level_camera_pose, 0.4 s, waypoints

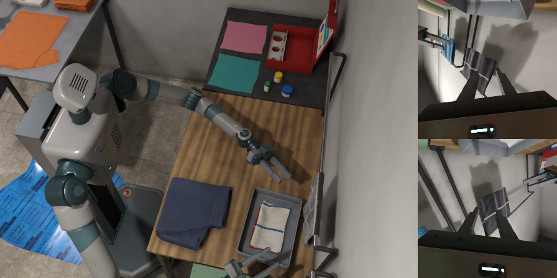R 194 1405 396, 86 -6 51, -49 -39 78, 51. L 273 1413 721, 56 -10 -82, 77 42 48, 50. Base. Camera 2436, -2 84 54, 100 2 0
R548851349586494551451461578051 L568853430556490418577542548050 B500500500

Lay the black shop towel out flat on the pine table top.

R561851348581491558442483580051 L580855425549485414586522546050
